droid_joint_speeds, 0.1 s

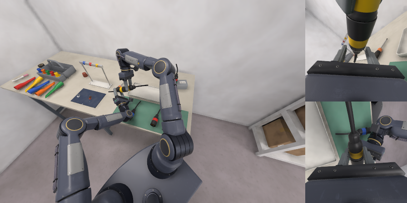R joints 18 53 35 51 148 -101 162, 556 -250 1001, -32 21 -93, -44 83 34, 36. L joints -15 91 30 76 -5 -80 -103, 631 -185 949, 95 -25 18, -1 -60 -80, 54. Torso joints 525. Camera 32 -49 1531, 47 -38 -79, -63 -78 0

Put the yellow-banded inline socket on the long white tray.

[0.00, 0.00, 0.00, 0.00, 0.00, 0.00, 0.00, 0.76, 0.03, -0.04, -0.02, 0.30, 0.00, -0.25, -0.01, 0.51, 0.000]
